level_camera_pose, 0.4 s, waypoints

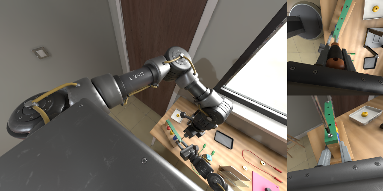R 271 795 177, -37 47 80, 91 0 42, 24. L 271 599 179, 0 100 0, 84 0 54, 33. Base. Camera 869, 0 78 62, 100 0 0
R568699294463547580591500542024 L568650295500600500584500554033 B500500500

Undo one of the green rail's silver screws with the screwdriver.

R568699294463547580591500542018 L567650295501600500590500457000
